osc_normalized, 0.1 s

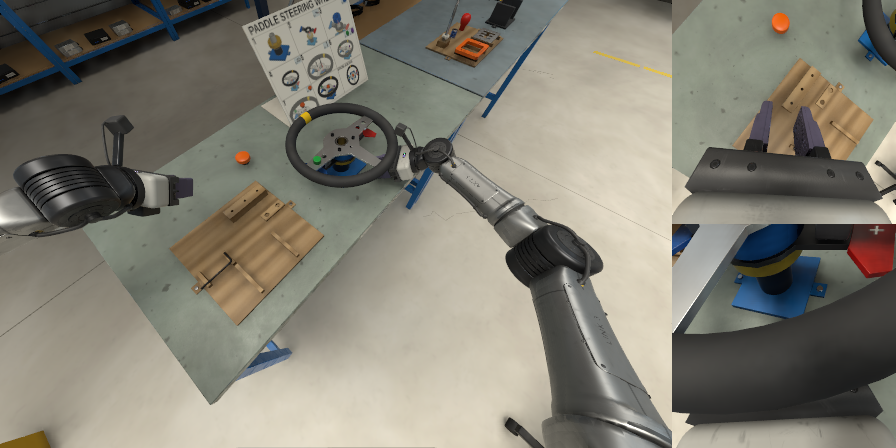R 695 -134 26, 24 82 -52, 96 -29 0, 38. L 507 329 183, 63 -13 -77, -20 -98 1, 29. Base. Head 0 63. Camera 223 0 564, 45 0 -89, 0 -100 0

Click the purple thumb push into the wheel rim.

[0.001, -0.002, 0.005, -0.005, 0.005, 0.001, 0.99, 0.000, 0.000, 0.000, 0.000, 0.000, 0.000, 0.38, 0.000, 0.000, 0.000, 0.000, 0.000]
